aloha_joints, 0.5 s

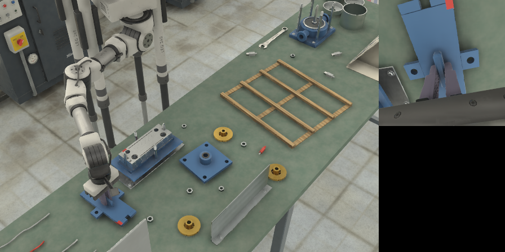R joints 67 96 -97 60 -81 88 -28, 758 -405 38, -2 0 -100, 34 -94 -1, 12. Torso joints 613. Base. Camera 1686 -618 1280, -61 36 -71, 52 85 -2
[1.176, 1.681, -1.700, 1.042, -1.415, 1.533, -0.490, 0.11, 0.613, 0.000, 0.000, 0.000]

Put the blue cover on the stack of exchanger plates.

[1.191, 1.835, -1.615, 1.056, -1.324, 1.669, -0.381, 0.00, 0.613, 0.000, 0.000, 0.000]
